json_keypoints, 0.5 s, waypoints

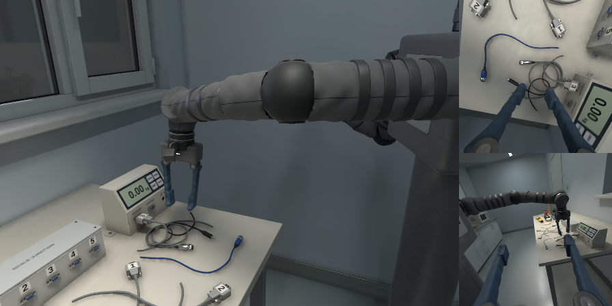R 355 -243 1091, 32 94 -10, 94 -33 -3, 124. L 670 72 903, 7 5 -100, 98 -18 6, 44. Camera 436 782 1290, 13 -94 -33, -99 -13 -3
{"right": {"points": [316.6, -355.8, 1103.2, 287.5, -219.3, 1093.2, 423.4, -266.6, 1088.3]}, "left": {"points": [660.7, 65.9, 1022.0, 701.2, 66.5, 904.6, 638.0, 77.9, 900.5]}}

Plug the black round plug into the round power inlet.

{"left": {"points": [640.3, 49.8, 1005.3, 648.9, 85.0, 886.5, 594.3, 51.0, 889.9]}}
